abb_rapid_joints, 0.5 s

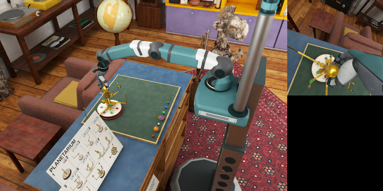R joints -1 77 34 63 29, 745 43 221, -45 28 -85, 76 -37 -53, 42, tips 16 18 125, 24 75 125, 6 76 125. Torso joints 863. Base. Camera 12 1090 1241, 30 -69 -66, -93 -37 -4
MoveAbsJ [-1.1,77.2,34.0,63.0,29.1], vmax, fine, tool0;
g_MoveTo 42.5;
Set_thumb [15.6,18.2,124.6];
Set_index [24.2,75.1,125.3];
Set_middle [6.0,76.2,124.9];
Set_torso [862.9];
Set_base [0.0,0.0,0.0];

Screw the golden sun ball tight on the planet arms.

MoveAbsJ [-1.1,77.3,33.9,63.0,28.7], vmax, fine, tool0;
g_MoveTo 23.0;
Set_thumb [17.2,38.7,119.7];
Set_index [23.3,63.9,123.5];
Set_middle [5.9,66.2,123.3];
